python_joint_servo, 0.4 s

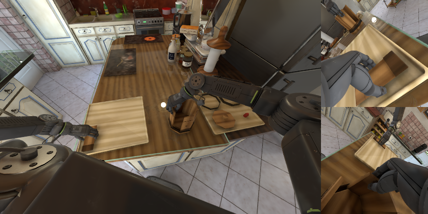R joints 86 16 -101 80 123 -57 -64, 465 62 139, -1 0 -100, -43 90 0, 3, tips 12 31 105, 20 46 106, 5 48 105, -8 36 47, -18 35 43. L joints 52 105 -107 100 156 -38 -122, 226 477 18, 0 0 -100, -49 87 0, 53, tips 13 -6 104, 17 -71 105, 3 -73 105, -11 -74 103, -22 -68 93. Torso joints 867. Base. Head 18 52. Camera 124 25 610, 58 19 -79, 31 -95 0
right.servo_j([1.501, 0.273, -1.764, 1.398, 2.138, -0.997, -1.120])
right.gripper.move(0.003)
right.move_thumb(0.012, 0.031, 0.105)
right.move_index(0.020, 0.046, 0.106)
right.move_middle(0.005, 0.048, 0.105)
right.move_ring(-0.008, 0.036, 0.047)
right.move_little(-0.018, 0.035, 0.043)
left.servo_j([0.905, 1.832, -1.870, 1.741, 2.721, -0.671, -2.121])
left.gripper.move(0.053)
left.move_thumb(0.013, -0.006, 0.104)
left.move_index(0.017, -0.071, 0.105)
left.move_middle(0.003, -0.073, 0.105)
left.move_ring(-0.011, -0.074, 0.103)
left.move_little(-0.022, -0.068, 0.093)
torso.move(0.867)
base.move(0.000, 0.000, 0.000)
head.move(0.312, 0.909)

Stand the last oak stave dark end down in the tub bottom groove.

right.servo_j([1.501, 0.271, -1.765, 1.395, 2.137, -0.998, -1.120])
right.gripper.move(0.000)
right.move_thumb(0.014, 0.046, 0.100)
right.move_index(0.018, 0.038, 0.103)
right.move_middle(0.005, 0.042, 0.103)
right.move_ring(-0.008, 0.035, 0.047)
left.servo_j([0.904, 1.830, -1.869, 1.738, 2.719, -0.671, -2.119])
left.gripper.move(0.051)
left.move_thumb(0.013, -0.006, 0.105)
left.move_index(0.018, -0.071, 0.105)
left.move_middle(0.003, -0.069, 0.105)
left.move_ring(-0.011, -0.070, 0.102)
left.move_little(-0.023, -0.067, 0.091)
head.move(0.311, 0.907)
